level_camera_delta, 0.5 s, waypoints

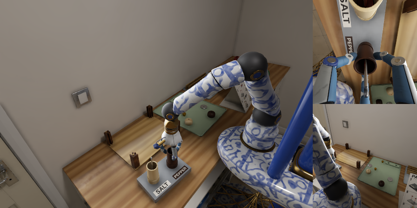R 33 689 585, 1 100 0, -18 0 98, 46, tips 0 -30 146, 27 16 146, -28 16 146. Base. Camera 812, -3 56 83, 100 6 0

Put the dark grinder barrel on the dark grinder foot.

R499502500500500500507t500496500i503502500m497502500 B500500500
